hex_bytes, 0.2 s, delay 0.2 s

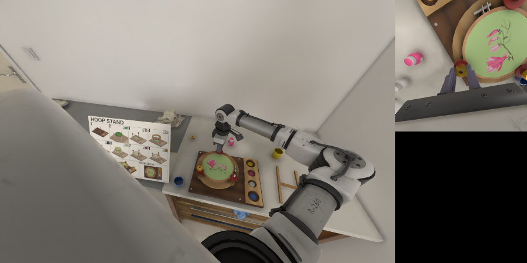R 118 541 454, 1 100 0, -42 1 -91, 24. Base. Camera 645, 0 68 73, 100 0 0

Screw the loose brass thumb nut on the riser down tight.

800800800800800800ADD800800800
